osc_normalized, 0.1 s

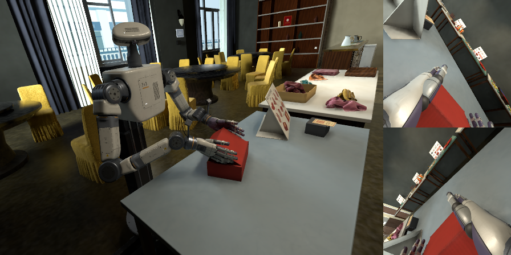R 534 -16 157, 35 92 -15, 88 -38 -30, 30, tips 56 104 74, 27 144 97, 4 153 102, -19 146 96, -39 122 86. L 522 81 158, 60 -78 -16, -72 -62 30, 30, tips 55 -104 74, 27 -143 97, 4 -153 102, -19 -146 96, -39 -123 85. Base. Camera 830 -784 597, -47 79 -40, 87 48 -8

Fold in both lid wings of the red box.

[0.017, 0.001, 0.029, 0.000, 0.000, 0.000, 0.38, 0.000, 0.000, 0.000, 0.000, 0.000, 0.000, 0.000, 0.000, 0.000, 0.006, -0.002, 0.004, 0.000, 0.000, 0.000, 0.016, 0.003, 0.027, 0.000, 0.000, 0.000, 0.38, 0.000, 0.000, 0.000, 0.000, 0.000, 0.000, 0.000, 0.000, 0.000, 0.000, 0.000, 0.000, 0.000, 0.000, 0.000, 0.000, 0.000, 0.000]
